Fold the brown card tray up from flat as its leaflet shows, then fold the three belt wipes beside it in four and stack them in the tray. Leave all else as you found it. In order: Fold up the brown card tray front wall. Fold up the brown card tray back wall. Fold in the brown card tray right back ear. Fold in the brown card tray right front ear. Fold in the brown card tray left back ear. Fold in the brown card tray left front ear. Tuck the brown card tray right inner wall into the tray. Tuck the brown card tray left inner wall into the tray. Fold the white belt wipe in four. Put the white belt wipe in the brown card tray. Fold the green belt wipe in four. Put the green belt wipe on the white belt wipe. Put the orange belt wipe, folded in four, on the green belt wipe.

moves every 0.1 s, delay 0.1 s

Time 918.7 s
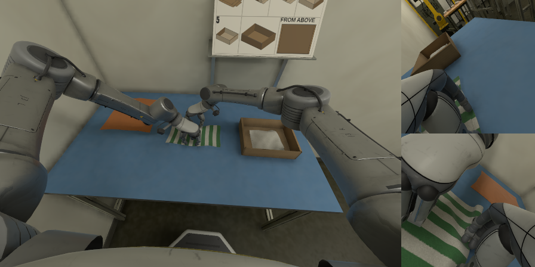C550 R492646390499600500400499508031t514522635i525571636m506568635r489569631e571564328 L489647359501600500400501509021t514479634i517429635m507453580r489457571e405542334 E505550

Ri500493499m500495500r500495500 Li500505500
Rt500501500i500493500m500495500r500495500 Li500505500
Ri500495500m500495500r500495500 Li500505500
Ri500494500m500495500r500495500 Li501505500
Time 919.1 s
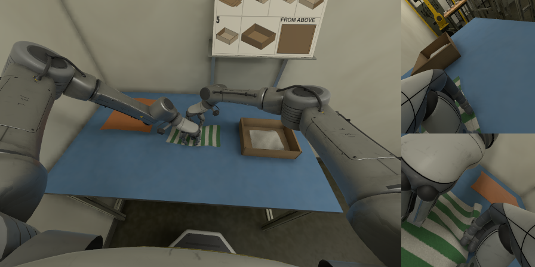C550 R492646390498600500400498508025t514522634i525564636m506562635r489562631e571564328 L489647359502600500400502510019t514479634i517435636m507453580r489457571e405542334 E505550

Ri500492499m500495500r500495500 Li501506500
Ri500492499m500495500r500495500 Li501506500
Ri499492499m500495500r500495500 Li500506500
Ri499493499m500495500r500495500 Li501507499
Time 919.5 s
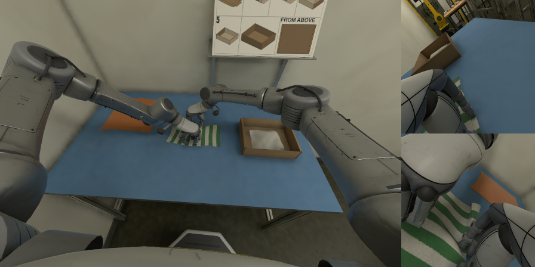C550 R492646390498600500400498508018t514522635i526557636m506556635r489556631e571564328 L489647359502600500400502510016t514479634i518441636m507453580r489457571e405542334 E505550

Rt501511498i499496498m500499499 Li501506498
Rt502520496i498492497m500497498 Lt501494500
Rt503528493i497490496m500495497 Lt502483498i502511496m500500498r500499498
Rt502523494i497490496 Lt503474494i503516492m500500496r500500497
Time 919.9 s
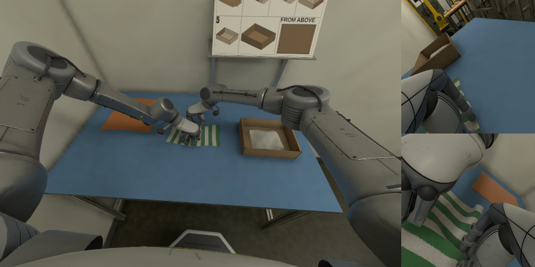C550 R492647390499600500400499508001t516533633i524550634m507552634r489552631e571564328 L489647359502600500400502509009t514478634i519452633m507453580r489457571e405542334 E505550

Rt501519494i498490496m499494498 Lt501493499i500501500m500500501r500500501
Rt502520494i498489495m499493498 Lt500490498i501505497m500500499r500500499
Rt502520493 Lt500500501i499492503m500500503r500500502
Rt502521493m499493497 Lt501496501
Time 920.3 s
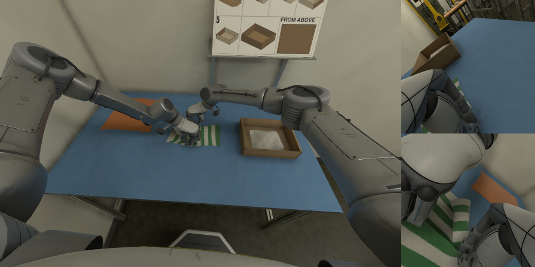C550 R492647390498600500400498508000t516536633i523549634m507551635r489552631e571564328 L489647359502600500400502510000t516468633i520457631m507453578r489456570e405542334 E505550

Rt502521493i499489495 Lt501495501i499493503
Rt502521493 Lt501494501
Rt502521493 Lt501493500
Rt502521493
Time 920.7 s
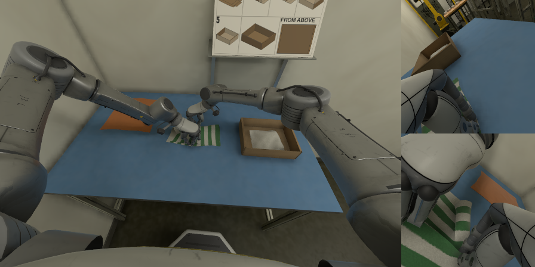C550 R492646390498600500400498508000t516536633i521549634m505550635r489552631e571564328 L489646359502600500400502509000t516466635i519450634m507453580r489457571e405542334 E505550

Rt502521493 Lt502487496i501507497m500500499r500500499
Rt502521493 Lt503479493i503515493m500500496r500500497
Rt502521493 Lt503474490i504520490r500500497
Rt502521493 Lt503474490m500500496r500500497
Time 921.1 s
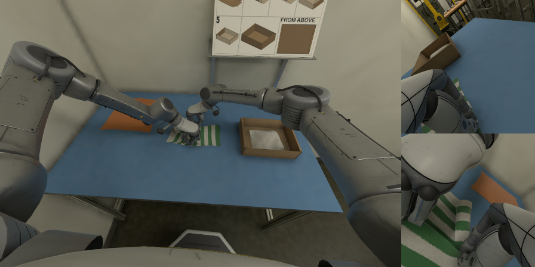C550 R492646390498600500400498508000t516536633i521549634m505550635r489552631e571564328 L489646359502600500400502509000t516463635i519453633m507453577r489457569e405542334 E505550

Rt502522493 Lt503475490m500500497r500500497
Rt502522493 Lt503475490m500500497r500500497
Rt502521493 Lt503475490m500500497r500500497
Rt502521492 Lt503475490m500500497r500499497
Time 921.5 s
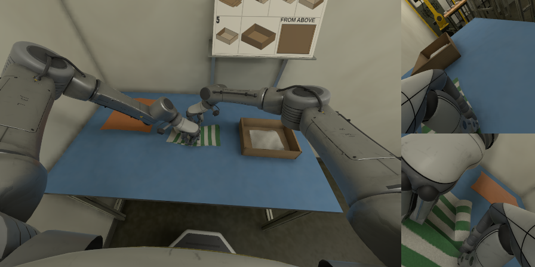C550 R492646390498600500400498508000t516536634i521550634m505550635r489552631e571564328 L489647359502600500400502509000t516463635i519453633m507453573r489457565e405542334 E505550

Rt502522492 Lt503475490m500500497r500499497
Rt502522492 Lt503475491m500500497r500499497
Rt502521492 Lt503475491m500499497r500499498
Rt502521492 Lt503475491
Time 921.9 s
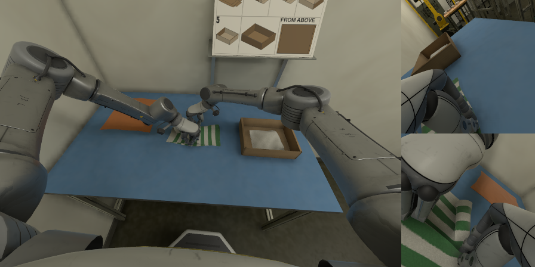C550 R492646390498600500400498508000t516536634i521550634m505550635r489552631e571564328 L489647359502600500400502509000t516463635i519453633m507452569r489455561e405542334 E505550

Rt502521492 Lt503474491r500498499
Rt502522493 Lt503474490m500499499
Rt502522493 Lt503474490
Rt502522492 Lt503474490
Rt502522492 Lt503474490
Rt502522492 Lt503474490
Rt502522492 Lt503474490
Rt502522492 Lt503475490
Rt502522492 Lt503475490
Rt502522492 Lt503475490
Rt502522492 Lt503475491
R501500499t502522492 L501499498t502483494i502508496m500501503r500501502
R501499499t502522492 L501497498t499502499i498483504m500502508r500501505
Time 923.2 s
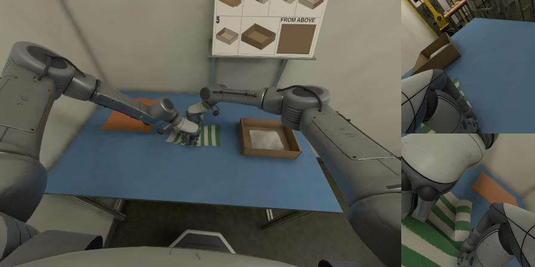C550 R492646390498600500400498508000t516536634i521550634m505550635r489552631e571564328 L489646359502600500400502510000t516462634i521452633m507451568r489453561e405542334 E505550

R500498498t502522492 L501495497t497516500i496467504m500500508r500504508
R500496498t502522492 L500494495t497520501i495470502m500500507r500503507
R500493499t502522492 L500493494i496482499m500500506r500501506
R500492500t502521492 L500493493
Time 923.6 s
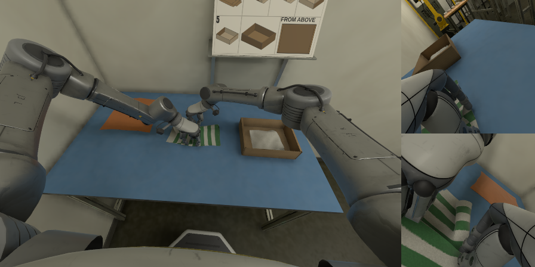C550 R492645390498600500400498508000t516536634i521550634m505548634r489552631e571563328 L489644357502600500400502509026t514479635i518421636m507452578r489457570e404540333 E505550

R500492499t502521492 L500493494t500502499
R500492499t502521492 L500494494
R499491499t502521492 L500496495
R499492499t502521493 L500497496
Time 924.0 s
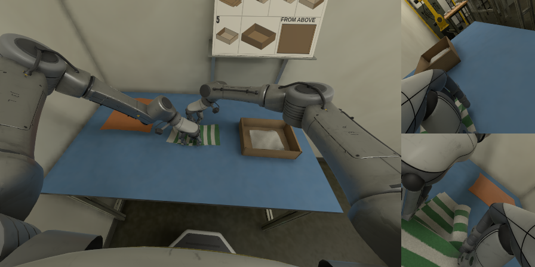C550 R491642390498600500400498508000t516536634i521550634m505548634r489552631e572561328 L489642355502600500400502509029t514480634i516419636m507453580r489456571e403538333 E505550

R499493499t502521493 L501497497
R500494499t502521493
R500494499t502521493 L501499498
R500495499t502521493
